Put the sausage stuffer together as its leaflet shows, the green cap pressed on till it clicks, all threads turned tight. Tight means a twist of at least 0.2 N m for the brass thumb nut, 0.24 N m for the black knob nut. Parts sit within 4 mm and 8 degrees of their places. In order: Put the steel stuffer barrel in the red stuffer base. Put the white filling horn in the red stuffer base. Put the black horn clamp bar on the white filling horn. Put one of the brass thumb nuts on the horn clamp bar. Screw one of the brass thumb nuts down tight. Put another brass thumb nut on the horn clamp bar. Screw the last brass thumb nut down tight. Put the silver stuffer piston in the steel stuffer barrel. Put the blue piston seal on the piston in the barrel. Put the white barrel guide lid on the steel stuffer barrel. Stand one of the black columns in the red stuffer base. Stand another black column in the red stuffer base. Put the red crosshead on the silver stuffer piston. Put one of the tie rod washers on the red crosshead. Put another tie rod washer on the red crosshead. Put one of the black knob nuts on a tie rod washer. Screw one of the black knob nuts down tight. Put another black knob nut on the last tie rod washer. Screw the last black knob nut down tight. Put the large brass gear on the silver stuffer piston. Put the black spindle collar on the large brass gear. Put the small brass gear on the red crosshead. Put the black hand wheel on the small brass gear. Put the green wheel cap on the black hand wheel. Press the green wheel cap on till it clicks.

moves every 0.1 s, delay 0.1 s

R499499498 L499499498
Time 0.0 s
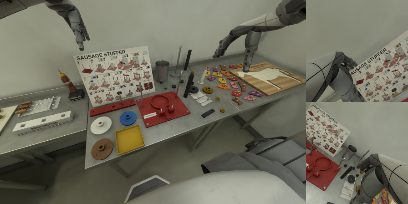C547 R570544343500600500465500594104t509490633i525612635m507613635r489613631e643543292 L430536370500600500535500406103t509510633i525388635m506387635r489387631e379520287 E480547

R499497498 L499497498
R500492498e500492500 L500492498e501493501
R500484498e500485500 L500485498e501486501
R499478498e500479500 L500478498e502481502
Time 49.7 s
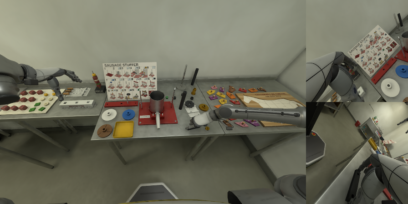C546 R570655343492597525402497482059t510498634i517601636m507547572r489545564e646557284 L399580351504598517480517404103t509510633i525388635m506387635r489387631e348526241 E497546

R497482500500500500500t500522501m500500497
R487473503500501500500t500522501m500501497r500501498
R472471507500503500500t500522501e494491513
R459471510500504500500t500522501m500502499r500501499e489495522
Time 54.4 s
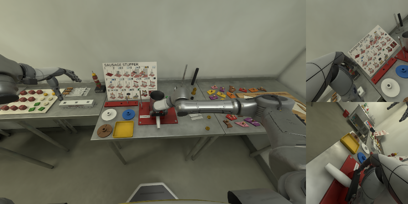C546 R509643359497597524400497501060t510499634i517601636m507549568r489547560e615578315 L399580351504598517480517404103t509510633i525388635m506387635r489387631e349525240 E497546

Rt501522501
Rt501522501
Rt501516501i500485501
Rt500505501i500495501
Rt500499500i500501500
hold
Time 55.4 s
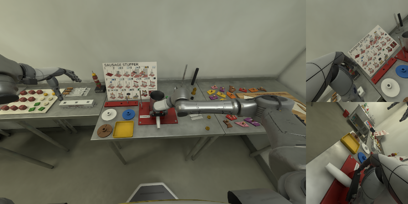C546 R509643359497597524400497501065t510495634i516605636m507549568r489547560e616578315 L399580351504598517480517404103t509510633i525388635m506387635r489387631e349526240 E497546

Rm500499503r500499503
Ri500502500m500498507r500499505
Ri500502500m500498508r500499506
Rm500499508r500499506
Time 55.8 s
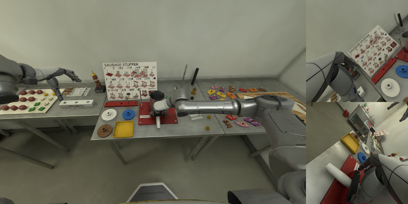C546 R509643359497597524400497501069t509492634i516608636m507547574r489545565e616578315 L399580351504598517480517404103t509510633i525388635m506387635r489387631e349526240 E497546

R501498499r500499505
R501493499i500501500m500500503r500498504
R501489499i500501500
R501491499
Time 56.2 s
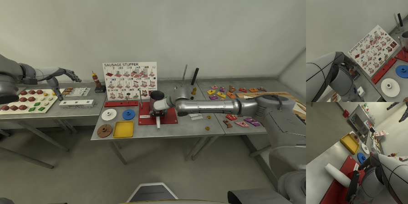C546 R509640359497597524400496501070t509493634i516610635m507547579r489543571e616576316 L399580351504598517480517404103t509510633i525388635m506387635r489387631e349526240 E497546

Rm500500501
hold
hold
R505491498t501503500i500497501
R511483496501499500500t501506500i500494500
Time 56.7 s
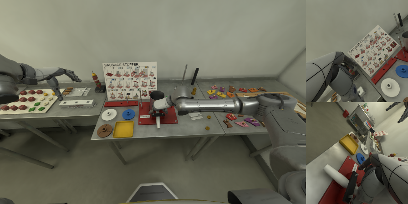C546 R510639359497597524400497501069t509493634i516610635m507547580r489543571e617575316 L399580351504598517480517404103t509510633i525388635m506387635r489387631e349526240 E497546

R527487492501497500500t502508500i500491500
R542497489501496500500t502509500i500490500
R550503488501495500500t502510500i500490500e533473475
R552505487502494500500t502510500i500490500
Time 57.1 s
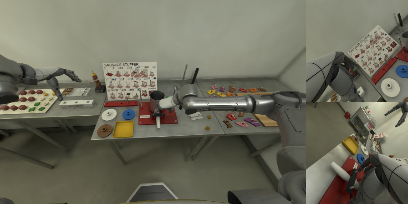C546 R522635356496596526400497496053t511503634i516598636m507547580r489543571e628566308 L399580351504598517480517404103t509510633i525388635m506387635r489387631e349525240 E497546

R552504488502494500500t502510500i500490500
R551504487501495499500t499500500i500499500
R550503487501495499500t500506500i500494500m500500499
R550504487501494499500t500499500i500499500m500501500
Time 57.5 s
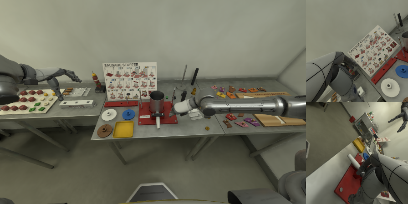C546 R544638351494596529401497488041t512511634i516589636m507547580r489543571e640555295 L399580351504598517480517404103t509510633i525388635m506387635r489387631e348526241 E497546

R551504487501494499500t501502500i500496500
R551504487501495499500t501502500i500498500
R551504488501495499500
R551504488501494499500m500499500
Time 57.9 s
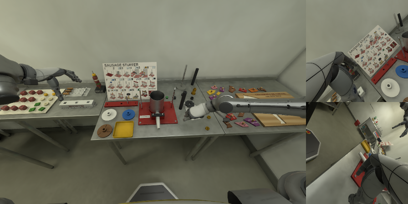C546 R565640346492595531402498480036t513514634i516585636m507548580r489543571e647547282 L399580351504598517480517404103t509510633i525388635m506387635r489387631e348526241 E497546

R550504488501494500500t500498500i500499500
R549504488501495500500t500506499i500491499m500500499r500500499
R542508490501495499500t500500499i500500499m500501500r500500501
R533512492501496499500t500501500i500501500m500501500e502500494
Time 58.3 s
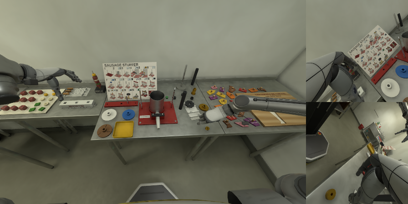C546 R586642341490594533404499472030t513517634i517580635m507547580r489543570e650544272 L399580351504598517480517404103t509510633i525388635m506387635r489387631e348526241 E497546

R518515495t500499500i500505500m500500501
R506515498
R500510499t500501500i500501500
hold
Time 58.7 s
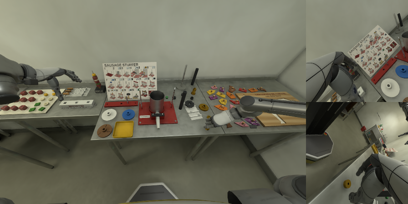C546 R592648340489594533405499470033t513517634i517584635m507547581r489543572e650546272 L399580351504598517480517404103t509510633i525388635m506387635r489387631e348526241 E497546

hold
hold
hold
hold
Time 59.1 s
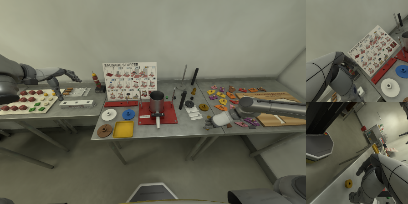C546 R592648340489594533405500470032t513517634i516584635m507547581r489543572e650546272 L399580351504598517480517404103t509510633i525388635m506387635r489387631e348526241 E497546

hold
R499500499
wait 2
R500499499
hold
R500503499t501503500i500497500
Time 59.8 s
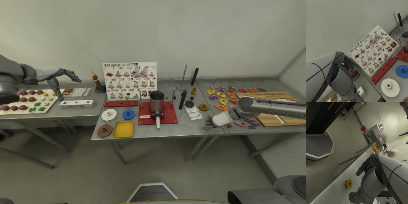C546 R592648340489594533405500470032t513517634i516584635m507547581r489543572e650546273 L399580351504598517480517404103t509510633i525388635m506387635r489387631e348526241 E497546

R500510499t501506500i500493500
R500514499t502509500i500490500
R500514499t502510500i500489500
R500509499t501509500i500489500
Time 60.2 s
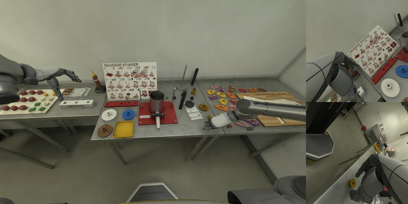C546 R592654340489594533405500470016t515528634i517573635m507547581r489543572e650550274 L399580351504598517480517404103t509510633i525388635m506387635r489387631e348526241 E497546

Rt501508500i500489500
R500500499t501508501i500495500
Rt500499500i500498499
Rt500504498i501493497m500500498r500501498
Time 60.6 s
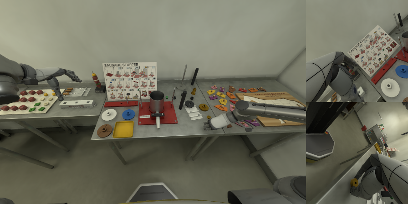C546 R592654340489594533405500470011t515531635i516568636m507547581r489543572e650551274 L399580351504598517480517404103t509510633i525388635m506387635r489387631e348526241 E497546

Rt500510496i502487496m500500496r500500497
Rt501514496i502488496r500500497
Rt501515496i502488496m500500497r500500497
Rt501514496m500500497r500500497
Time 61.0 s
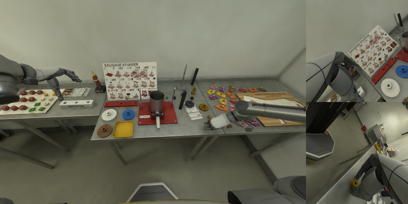C546 R592655340489594533405500470010t515531634i517566635m507548577r489543568e650551274 L399580351504598517480517404103t509510633i525388635m506387635r489387631e348526241 E497546

Rt501514496m500500497r500500497
Rt501514496m500500497r500501497
Rt501514496m500500497r500501497
Rt501514496m500500497r500501497
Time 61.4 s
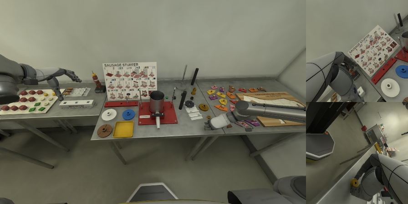C546 R592655340489594533405500470009t515531634i517566635m507548573r489544564e650551274 L399580351504598517480517404103t509510633i525388635m506387635r489387631e348526241 E497546

R498493499t501513497m500500497r500501497
R496481500t501513497m500500497
R485476504500501500500t501513496m500500497r500501498
R466479509500503500500t501514496m500501498r500501499
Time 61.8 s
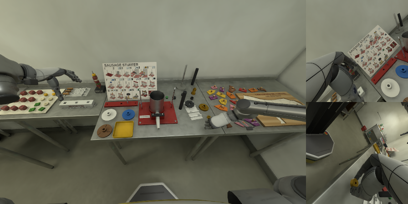C546 R588648342490594533404500471010t515531634i517566635m507548569r489546561e650548274 L399580351504598517480517404103t509510633i525388635m506387635r489387631e348526241 E497546

R452484512500504500500t501514496e491499523
R449486513501505500500t501513496
R448486513501505500500t501513496
R448486512501505500500t501513496
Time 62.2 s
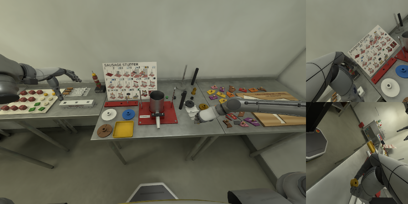C546 R569642347493594533403500477010t515531633i517566635m507549568r489546560e646547283 L399580351504598517480517404103t509510633i525388635m506387635r489387631e348526241 E497546

R448487512501505500500t501513497
R448487512501505501500t501513497
R449487512501505501500t501513497
R448487513501505500500t501514496
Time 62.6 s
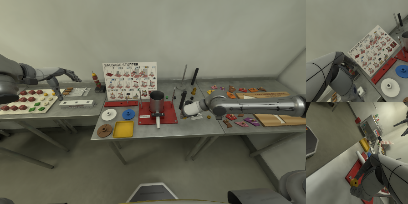C546 R547637353495594534401501484010t515531634i517566635m507549568r489546560e639554296 L399580351504598517480517404103t509510633i525388635m506387635r489387631e348526241 E497546

R448487513501506500500t501514496
R448487513501506501500t501514496
R452488513501505501500t501513496
R457491511501504500500t501513496
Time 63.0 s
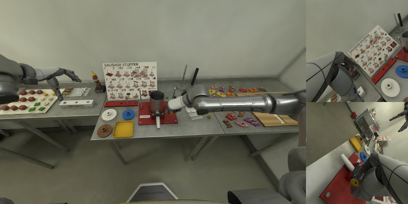C546 R525632358498594534400501492010t515531634i517566635m507549568r489546560e628564308 L399580351504598517480517404103t509510633i525388635m506387635r489387631e349526240 E497546

R469499508501503500500t501513496
R485509503t501513497
R497512500t501513497
R501507498501500501500t501513497
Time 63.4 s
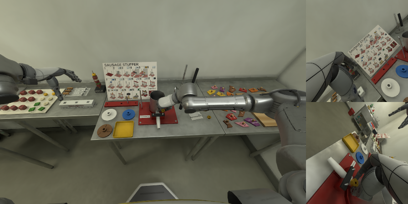C546 R517634361499594534400501495010t515531634i517566635m507549568r489546560e622570313 L399580351504598517480517404103t509510633i525388635m506387635r489387631e349526240 E497546

Rt501514496
Rt501514496
Rt501514496
Rt501514496
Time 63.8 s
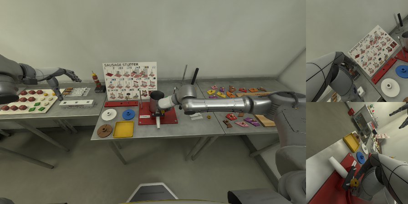C546 R517635361499594535400501495010t515531634i517566635m507549568r489546560e622571313 L399580351504598517480517404103t509510633i525388635m506387635r489387631e349526240 E497546

R502500499t501514496
R503502499t501514496
R502503499t501514496
R501503499t501514496
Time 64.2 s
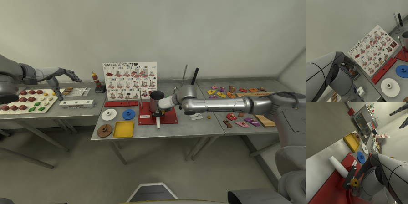C546 R517636361499594535400500495010t515531634i517566635m507549568r489546560e622571312 L399580351504598517480517404103t509510633i525388635m506387635r489387631e349526240 E497546

R501503499t501514496
R501504499t501514496
R501504499t501514496
Rt501514496
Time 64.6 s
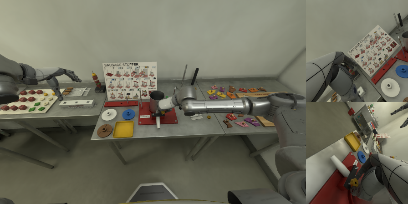C546 R517638361499594535400501495010t515532634i517566635m507549568r489546560e622573312 L399580351504598517480517404103t509510633i525388635m506387635r489387631e349526240 E497546

R500500499t501514496
Rt501513496
Rt501513496
Rt501513496
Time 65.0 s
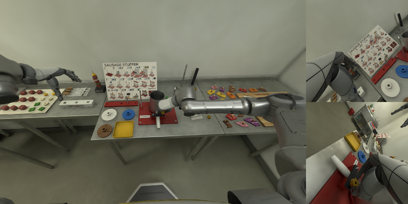C546 R517638361499594535400501495010t515532634i517566635m507549568r489546560e622573312 L399580351504598517480517404103t509510633i525388635m506387635r489387631e349526240 E497546

Rt501513497i502488497
Rt501513497
R502499498t501513496
Rt501513496i502487496
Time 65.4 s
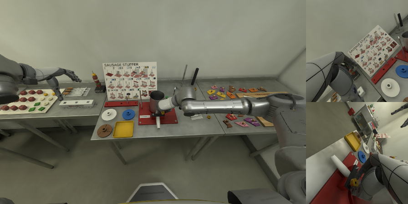C546 R517638361499594535400501495010t516532634i517567636m507549568r489546560e622573312 L399580351504598517480517404103t509510633i525388635m506387635r489387631e349526240 E497546

Rt501513497
Rt501512497i502486496
Rt501512497
Rt501513497
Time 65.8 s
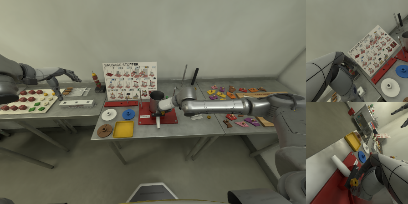C546 R517638361499594535400501495010t516532634i517567636m507549568r489546560e622573312 L399580351504598517480517404103t509510633i525388635m506387635r489387631e349526240 E497546

R501501499t501513496
R501502499t501513496
R500503499t501513496
R500503499t501512496
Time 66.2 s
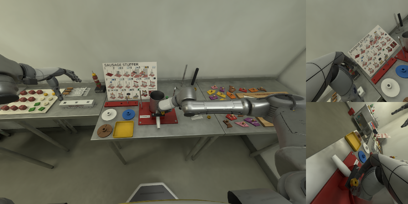C546 R517639361499594535400501495010t516532634i517567636m507549568r489546560e622573312 L399580351504598517480517404103t509510633i525388635m506387635r489387631e349526240 E497546

Rt501513496
hold
R501501499
hold
Rt501510497i501491497
Rt500503499i500497499
Rt500499500i500501500
hold
Rt500499500i500501500
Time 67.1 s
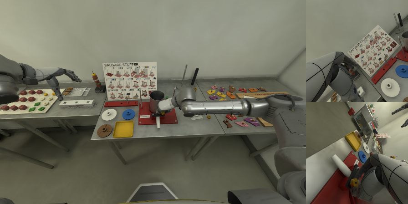C546 R517639361499594535400500495012t515530634i517568636m507549568r489546560e622574312 L399580351504598517480517404103t509510633i525388635m506387635r489387631e349526241 E497546

hold
Rt500497500i500503500
hold
Ri500503500m500500501r500500501
Rt500500501i500503500m500499506r500498505
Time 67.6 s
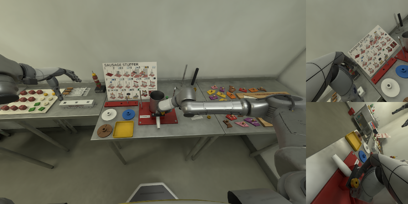C546 R517640361499594535400501495016t515527634i517571636m507549568r489546560e621574312 L399580351504598517480517404103t509510633i525388635m506387635r489387631e349526240 E497546

R501499499501500500500i499502500r501497507
R501499498504500500500m500500506r500498507
R501499497507500501500t500501500m500500503r500499505
R501499497509501501500m500500502r500500504
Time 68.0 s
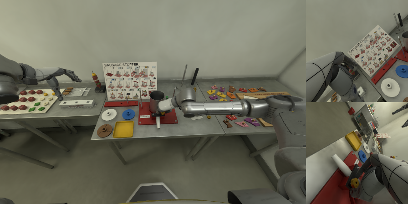C546 R517639360498592540400500495017t515528634i516574636m507548575r489543569e622576310 L399580351504598517480517404103t509510633i525388635m506387635r489387631e349526240 E497546

R502500499509501501500m500500502
R501500507m500500502
R499499516m499500502
R492499513m499500502
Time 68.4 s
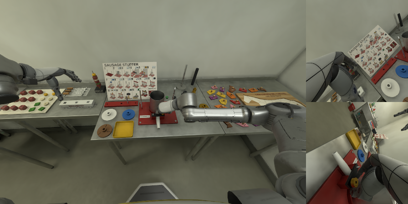C546 R517639363498588547400500495016t515528634i516574636m507548577r489543571e622580309 L399580351504598517480517404103t509510633i525388635m506387635r489387631e348526241 E497546

R487499503m500500502
R491499492m500500502
R498499485501500500500
R501499482
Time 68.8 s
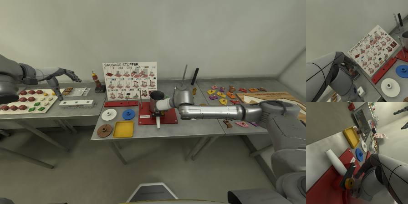C546 R514639363498588547400500495020t514524635i516574636m507547580r489543571e620582310 L399580351504598517480517404103t509510633i525388635m506387635r489387631e349525240 E497546

R501499481
R500499481t502509499
R501499482t502512498
R514499489t502513498
